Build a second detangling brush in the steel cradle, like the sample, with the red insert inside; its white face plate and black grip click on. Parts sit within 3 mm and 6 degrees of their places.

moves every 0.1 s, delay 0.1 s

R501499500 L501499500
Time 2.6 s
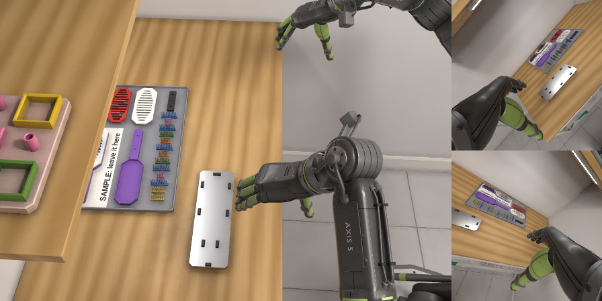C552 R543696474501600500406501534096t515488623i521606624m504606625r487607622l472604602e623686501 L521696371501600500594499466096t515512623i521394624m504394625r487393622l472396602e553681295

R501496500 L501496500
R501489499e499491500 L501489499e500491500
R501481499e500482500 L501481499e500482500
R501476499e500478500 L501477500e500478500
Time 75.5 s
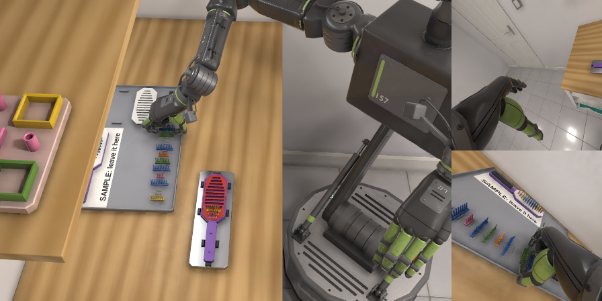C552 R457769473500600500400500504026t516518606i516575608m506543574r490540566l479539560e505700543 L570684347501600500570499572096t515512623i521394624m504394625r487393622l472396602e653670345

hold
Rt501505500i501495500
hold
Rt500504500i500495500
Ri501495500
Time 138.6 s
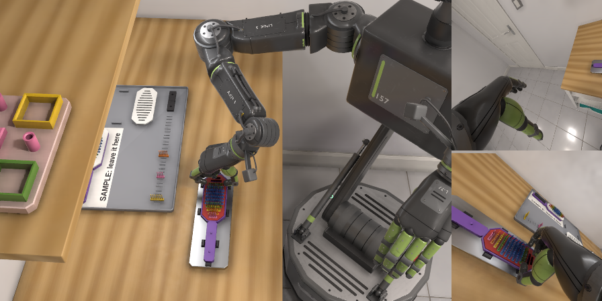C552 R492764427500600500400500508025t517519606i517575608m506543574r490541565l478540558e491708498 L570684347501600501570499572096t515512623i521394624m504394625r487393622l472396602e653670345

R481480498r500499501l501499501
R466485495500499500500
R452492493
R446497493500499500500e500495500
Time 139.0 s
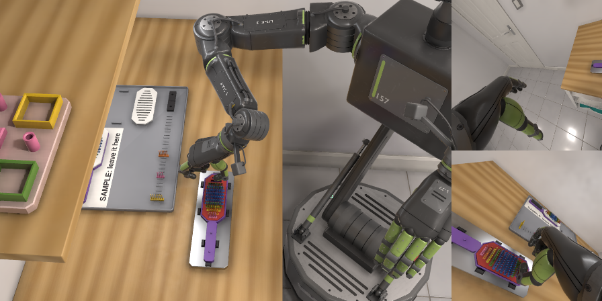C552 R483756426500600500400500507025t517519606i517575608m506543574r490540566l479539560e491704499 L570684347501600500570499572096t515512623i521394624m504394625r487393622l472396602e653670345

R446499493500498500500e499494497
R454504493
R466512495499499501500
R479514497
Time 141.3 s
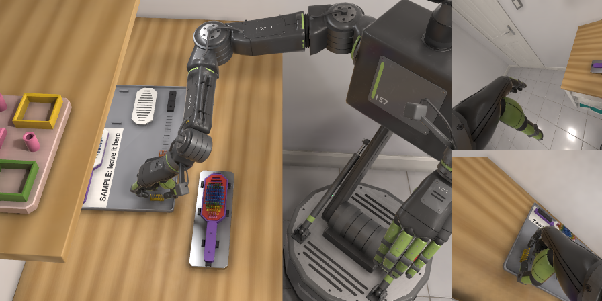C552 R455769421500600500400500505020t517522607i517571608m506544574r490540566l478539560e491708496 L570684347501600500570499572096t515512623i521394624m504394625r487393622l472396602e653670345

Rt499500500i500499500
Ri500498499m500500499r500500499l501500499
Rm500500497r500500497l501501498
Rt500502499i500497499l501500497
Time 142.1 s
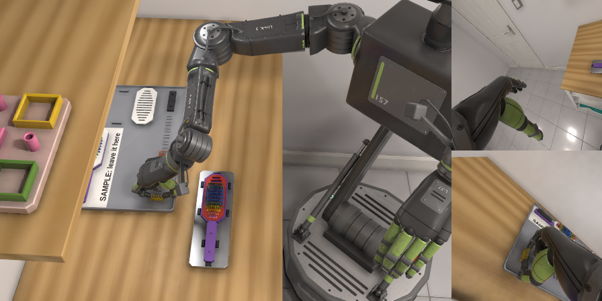C552 R455769421500600500400500505015t517525606i517566608m506544570r490540562l479539557e491708496 L570684347501600500570499572096t515512623i521394624m504394625r487393622l472396602e653670345

R501498501
R501490501
R502480500
R506469501
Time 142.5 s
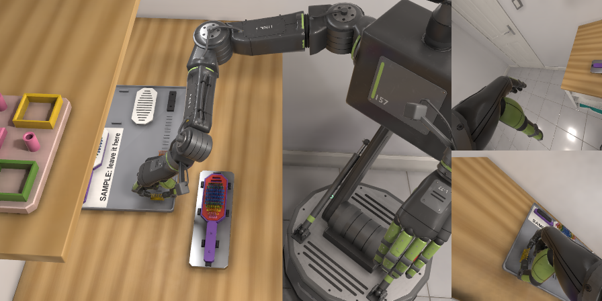C552 R455767421500600500400500505015t518526606i517566608m506544569r490541562l479539556e491707497 L570684347501600501570499572096t515512623i521394624m504394625r487393622l472396602e653670345

R514463504
R533473508e499487508
R549487511500501500500
R556495513501502500500
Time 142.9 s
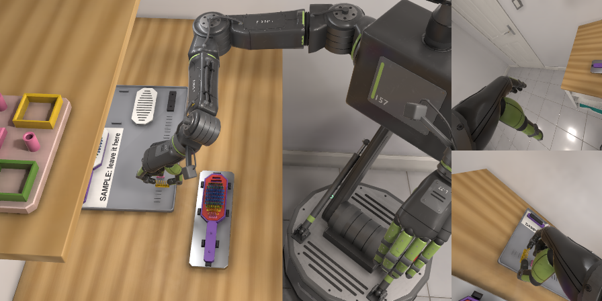C552 R462755423500600499400500505015t518526606i517566608m506544569r490541562l479539556e490702500 L570684347501600500570499572096t515512623i521394624m504394625r487393622l472396602e653671345

R556498512
R549503510501501499500
R539505508500501499500
R524509505500501499500
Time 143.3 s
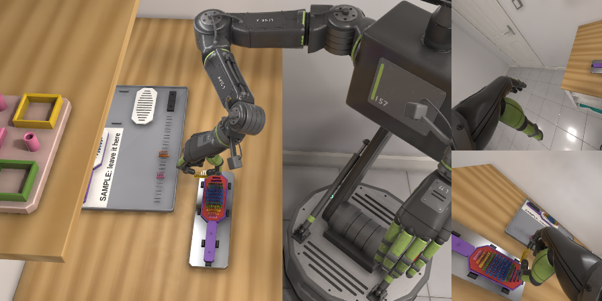C552 R485754428499600500400499507015t518526606i517566608m506544569r490541562l479539556e491703501 L570684347501600500570499572096t515512623i521394624m504394625r487393622l472396602e652671345

R511511503
R504507501
hold
hold
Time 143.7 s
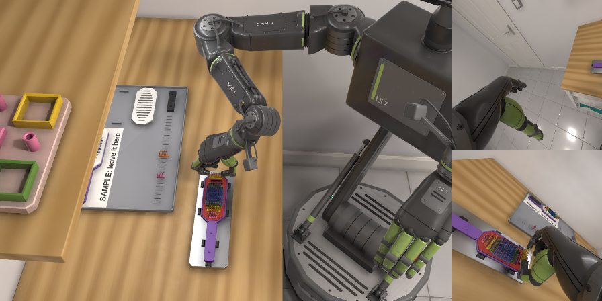C552 R492758430500600500400500507015t518526606i517566608m506544569r490541562l479539556e491706500 L570684347501600501570499572096t515512623i521394624m504394625r487393622l472396602e652671345

hold
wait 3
R500505501500499500500e501498500 Le502496499
R501511501500498500500
R501512501
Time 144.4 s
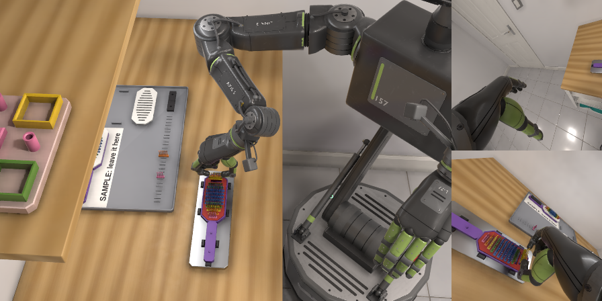C552 R492759430500600500400500507015t518526606i517566608m506544569r490541562l479539556e491705500 L570684347501600501570499572096t515512623i521394624m504394625r487393622l472396602e653670345

R501512501
R500507501t499501500i501497499
R501505501
hold
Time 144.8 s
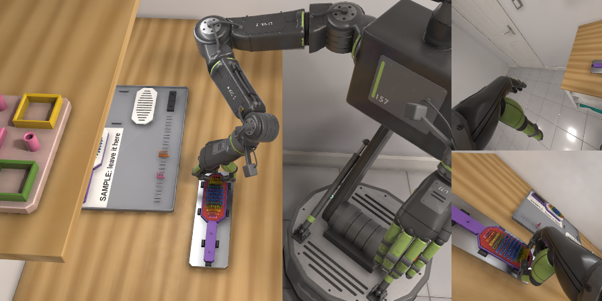C552 R492764430500600500400500506015t518526606i517566608m506544569r490541562l479539556e491707501 L570684347501600501570499572096t515512623i521394624m504394625r487393622l472396602e653670345

hold
R500499500
hold
Ri500498499
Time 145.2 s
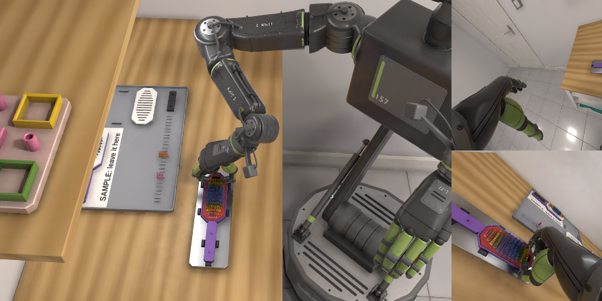C552 R492764430500600500400500506015t517526607i518566608m506544569r490541562l479539556e491708501 L570684347501600501570499572096t515512623i521394624m504394625r487393622l472396602e653670345

Rt500500499i500499500
Rt500499500i500501500
Rt500496500i500503500
Ri500504500
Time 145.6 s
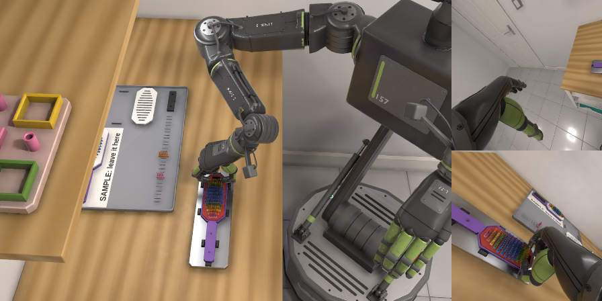C552 R492764430500600500400500506015t517525606i518567608m506544569r490541562l479539556e491708501 L570684347501600501570499572096t515512623i521394624m504394625r487393622l472396602e653670345

hold
Rm500500502r500500502l500500502
Rt499501500i499501500m500500504
R501497501t500501500r500499503
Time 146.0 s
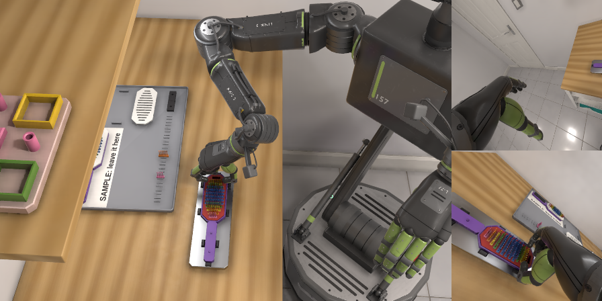C552 R492764430500600500400500506021t517522607i518571608m506544570r490541562l479539556e491708501 L570684347501600501570499572096t515512623i521394624m504394625r487393622l472396602e653670345

R501489501m500500503r500500502l500500502
R498480502r500500502
R487479511r500500501
R473483522
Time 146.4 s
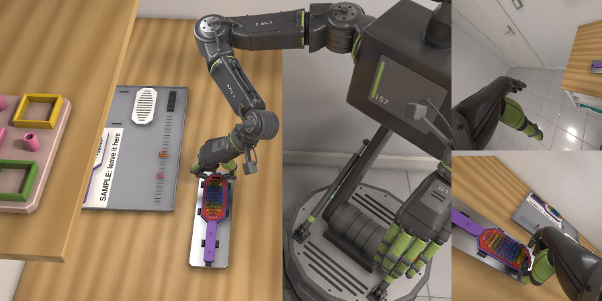C552 R491760430500600500400500506020t517522607i517571608m506543574r490541565l478539559e491706501 L570684347501600501570499572096t515512623i521394624m504394625r487393622l472396602e653670345

R461490532e506487542
R455496537500499500500
R452498538
R454500536
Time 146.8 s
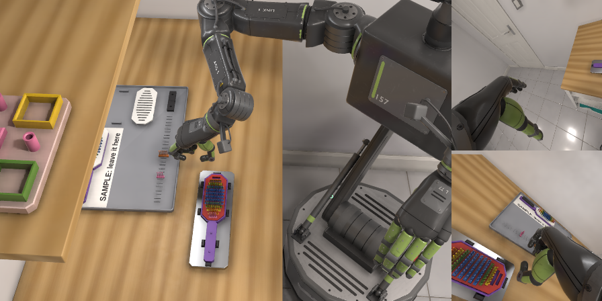C552 R475756442500600500400500505020t517522607i517571608m506543574r490541566l478539559e493701518 L570684347501600501570499572096t515512623i521394624m504394625r487393622l472396602e653670345

R463507529
R474514521
R487516511
R496514504500500501500
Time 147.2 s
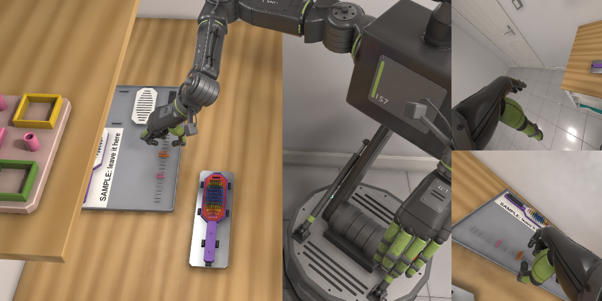C552 R458759455501600500400501505020t517522607i517571608m506543574r490541566l478539559e497701529 L570684348501600500570499572096t515512623i521394624m504394625r487393622l472396602e653670345

R500507501
hold
hold
hold
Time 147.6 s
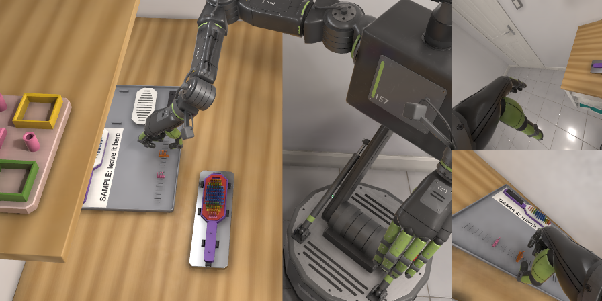C552 R457763456500600500400500505020t517522607i517571608m506543574r490541566l478539559e498702530 L570684347501600500570499572096t515512623i521394624m504394625r487393622l472396602e653670345

hold
hold
R502498499
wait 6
R500505500500499500500t500502499i500498499
